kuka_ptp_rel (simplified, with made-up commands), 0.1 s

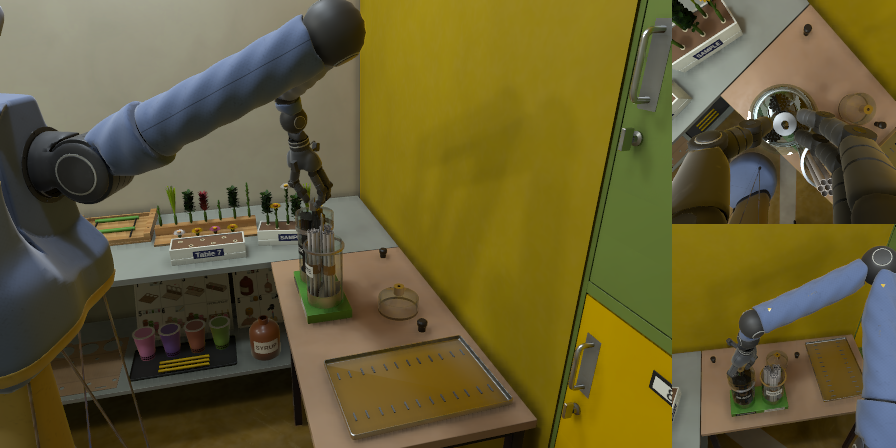R joints -1 117 -7 126 -62 3 -112, 553 -620 1073, 21 -13 -97, -48 -88 2, 30, tips 0 -27 176, 15 26 178, -15 26 177. Torso joints 713. Base. Camera -865 -853 1603, 91 10 -39, 11 -99 -2

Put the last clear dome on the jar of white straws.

PTP_REL {A1 1.94, A2 0.45, A3 -1.05, A4 -0.41, A5 -0.61, A6 1.13, A7 -0.10}
GRIP(38.8)
SET_thumb({thumb_x 0.0, thumb_y -2.6, thumb_z 0.0})
SET_index({index_x 0.0, index_y 2.0, index_z 0.0})
SET_middle({middle_x 0.0, middle_y 2.2, middle_z 0.0})
